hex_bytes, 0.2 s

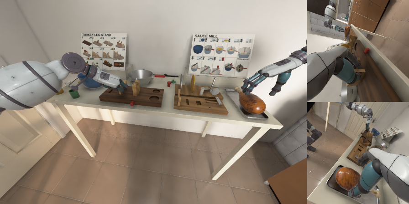R 550 271 458, 0 100 1, -99 0 16, 99, tips 22 -2 153, 33 117 154, 9 118 155. L -207 314 556, 14 78 62, -98 2 19, 7, tips 22 -44 153, 34 -71 155, 10 -71 154. Base. Head 0 36. Camera 394, 0 59 80, 100 0 0

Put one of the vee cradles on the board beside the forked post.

8008008008008008002A3800800800800800800800800800842803853800800800FFF800800800800800800800800800800800800800800
